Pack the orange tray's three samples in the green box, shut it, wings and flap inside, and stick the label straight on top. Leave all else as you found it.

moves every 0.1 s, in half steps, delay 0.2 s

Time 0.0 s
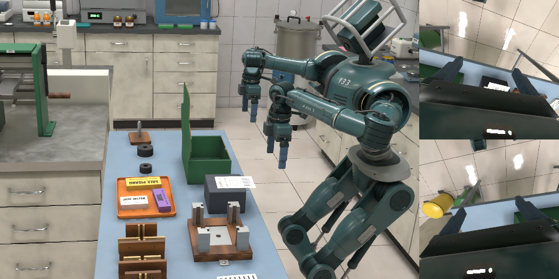C522 R542672733501600500520500402110e550635806 L558676638499600500521500402110e617631593

hold
R502498510e504494508 L508496500
R508494524e512482524 L518488498
R514486544e524474548 L534478498
R520480566 L552470496
R524474582 L564460496
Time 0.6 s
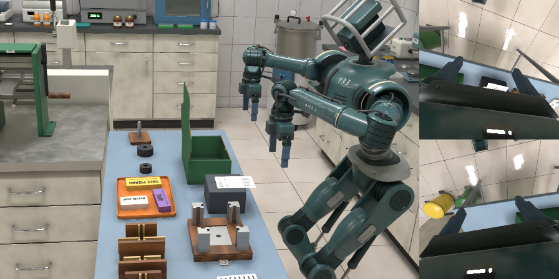C522 R544670738501600500520500402110e553632811 L561673638499600500521500402110e620630592

R528474592 L574454494
R528472596 L572456494
R528472596 L566462496
R526474590 L550470496
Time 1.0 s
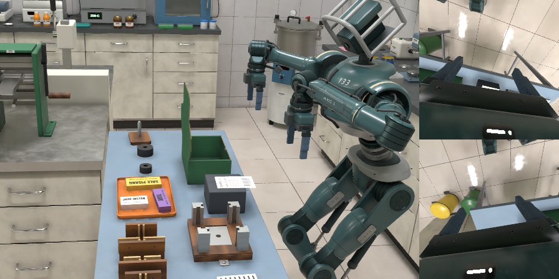C522 R550665758500600499520499402110e565632828 L576664637499600500521501402110e631629589

R524476584 L536478496
R518480566 L520488498
R512486546
R506494526
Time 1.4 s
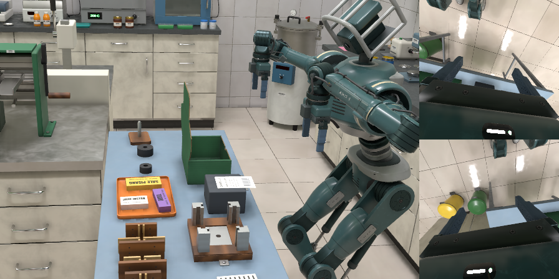C522 R555660775500600499520499402110e579633841 L585659637499600500521501402110e637629588

R502498510
hold
L500500500
hold
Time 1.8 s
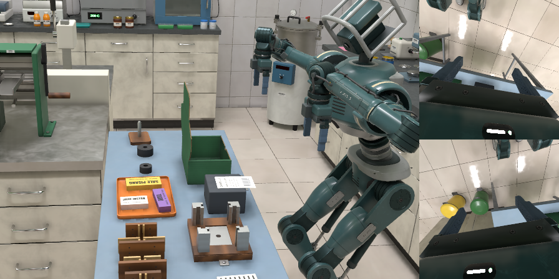C522 R556659779500600499520499402110e582633843 L585659637499600500521501402110e637629588

B501501499
B503505495
B507511491
B510516486
B514521482
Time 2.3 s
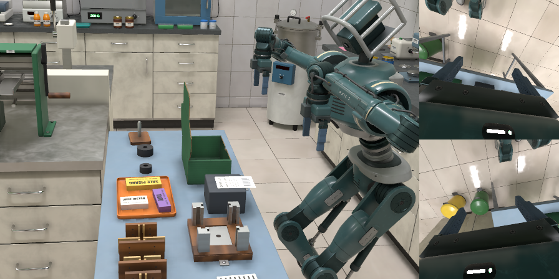C522 R556659778500600499519499402110e582633841 L583659635499600500520500402110e634629586

B517525478
B519529475
B521532472
B522534471
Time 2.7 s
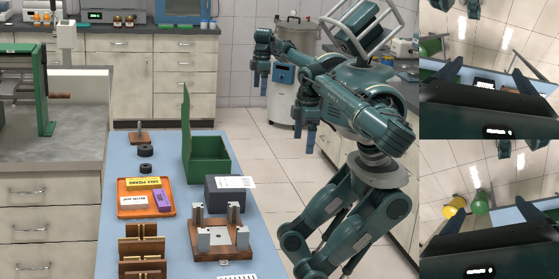C522 R554659772500600499513499401110e585633834 L572659628499600500513500401110e620629575

B523535470
B524536468
B524536468
R500500500 B524535469
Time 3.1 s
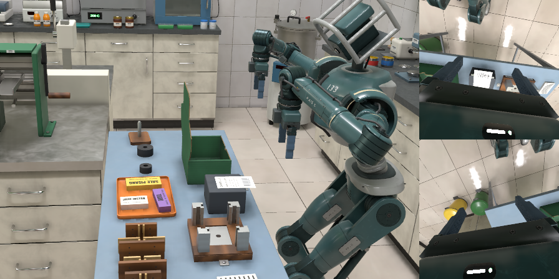C522 R552659763500600499503499400110e589633822 L557659618499600500504501400110e600629562

B523533471
B521531473
B518528475
B516525478
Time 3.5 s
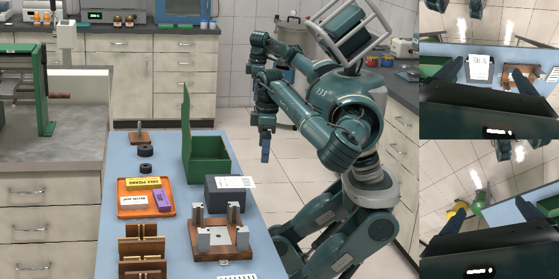C522 R549659755500600499494499400110e591633811 L541659610499600501495501400110e579629550

B513520482
B510515487
B506510491
B503505496
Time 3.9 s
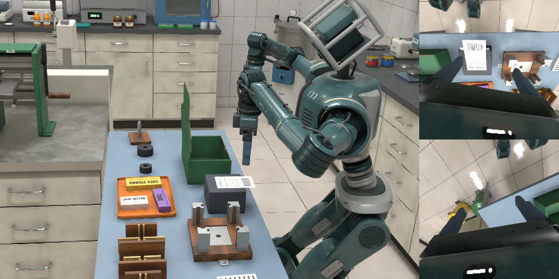C522 R547659750500600499489499401110e592633803 L531659606499600501490501401110e565629544

hold
hold
hold
hold
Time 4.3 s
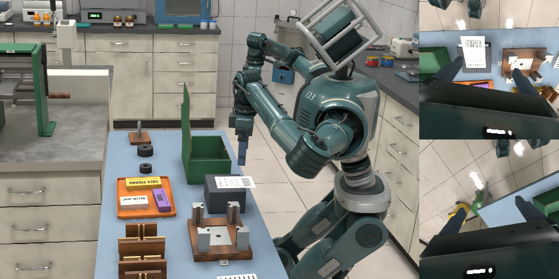C522 R547659750500600499488499401110e592633802 L529659606499600501489501401110e563629543

L484504498500498500460
L466508498500496500460
L444514498500494500460
L428518496500492500467
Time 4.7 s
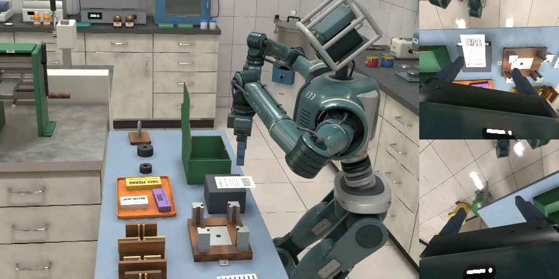C522 R547659750500600499488499401110e592633802 L526660606499600501490500400098e562629544

L412520498500490500500
L404522502500488500500
L400522512500486500500
L402520522500484500500e442494544
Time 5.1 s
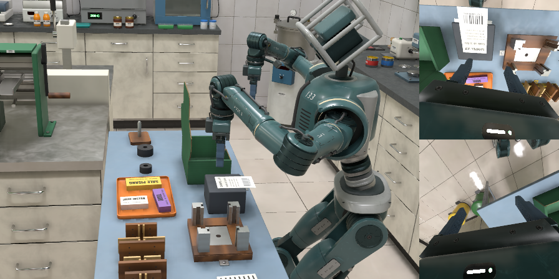C522 R547659750500600499488499401110e592633802 L508664605500600500498500400065e553630549

L404520534500484502500e440490552
L408520544500484502500e436494562
L412520554500484502500e436496570
L414518562500486502500
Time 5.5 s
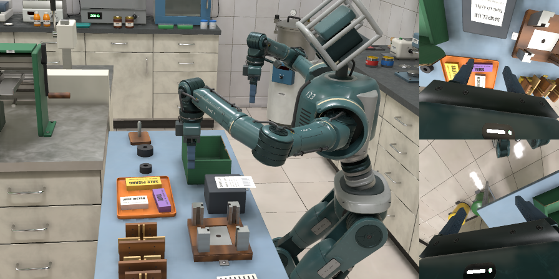C522 R547659750500600499488499401110e592633802 L488668611500600500509500400065e540629560

L420516566500488502500
L422520568500490500500
L426528568500492500500
L430534568500494502500
